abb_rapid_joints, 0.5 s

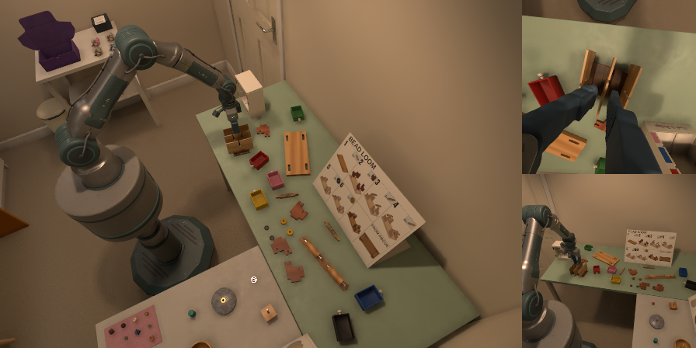R joints 20 49 95 -1 36 18, 582 -207 120, 0 -1 -100, 62 78 0, 20. Torso joints 264. Base. Camera -55 -995 1164, 39 41 -82, 61 -78 -10
MoveAbsJ [20.4,48.7,95.0,-0.6,35.7,18.5], vmax, fine, tool0;
g_MoveTo 20.1;
Set_torso [264.1];
Set_base [0.0,0.0,0.0];

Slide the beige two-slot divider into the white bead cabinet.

MoveAbsJ [20.8,53.7,94.3,-1.1,31.3,18.5], vmax, fine, tool0;
